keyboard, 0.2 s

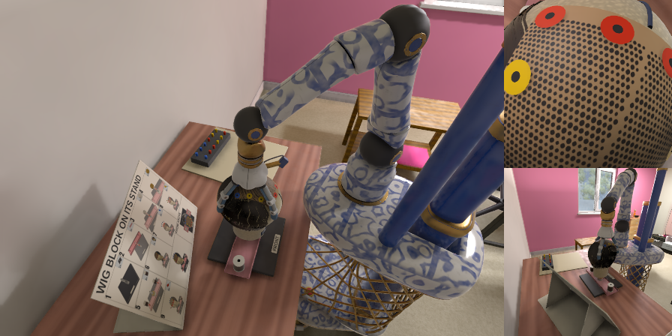R 6 596 464, 0 100 -1, -15 -1 -99, 142, tips 0 -89 142, 71 39 146, -71 41 146. Base. Camera 823, 2 71 70, 100 -2 0

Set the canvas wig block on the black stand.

> a1 r1 e3 x4
